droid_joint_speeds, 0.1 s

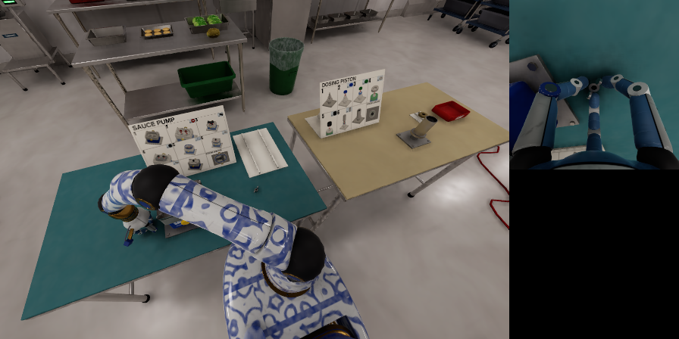R joints -50 65 6 70 -8 45 12, 409 458 15, 1 0 -100, 70 71 0, 23, tips 0 -19 147, 18 10 147, -17 10 147. Torso joints 595. Base. Head -20 54. Camera 8 126 809, 55 -20 -81, -34 -94 0

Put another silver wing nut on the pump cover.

[0.00, 0.00, 0.00, 0.00, 0.00, 0.00, 0.00, 0.90, 0.000, 0.013, 0.000, -0.009, -0.015, 0.000, 0.010, -0.006, 0.000, 0.000, 0.000, 0.000, 0.00, 0.00, 0.00]
